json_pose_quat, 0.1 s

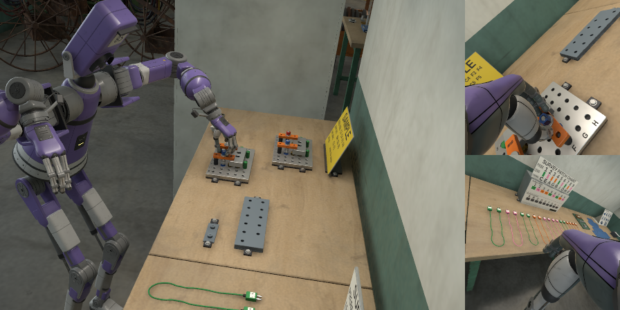R 375 -406 319, 0 0 -100, 92 -38 0, 96, tips 15 -12 123, 21 106 124, 4 106 125, -13 107 122. L 464 339 89, -1 0 -100, -100 -5 1, 25, tips 15 -27 124, 24 -66 125, 7 -67 126, -10 -40 66. Base. Camera 1193 -1091 954, -38 79 -48, 88 47 7
{"right": {"position": [0.375, -0.406, 0.319], "rotation": [0.001, -0.831, -0.556, -0.002], "gripper": 0.096, "thumb": [0.015, -0.012, 0.123], "index": [0.021, 0.106, 0.124], "middle": [0.004, 0.106, 0.125], "ring": [-0.013, 0.107, 0.122]}, "left": {"position": [0.464, 0.339, 0.089], "rotation": [0.003, 0.723, -0.691, -0.004], "gripper": 0.025, "thumb": [0.015, -0.027, 0.124], "index": [0.024, -0.066, 0.125], "middle": [0.007, -0.067, 0.126], "ring": [-0.010, -0.040, 0.066]}, "base": [0.000, 0.000, 0.000]}

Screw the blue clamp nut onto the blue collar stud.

{"right": {"position": [0.375, -0.406, 0.318]}, "left": {"position": [0.466, 0.339, 0.090], "rotation": [0.002, 0.850, -0.526, -0.001], "thumb": [0.015, -0.026, 0.124], "index": [0.024, -0.067, 0.125]}}
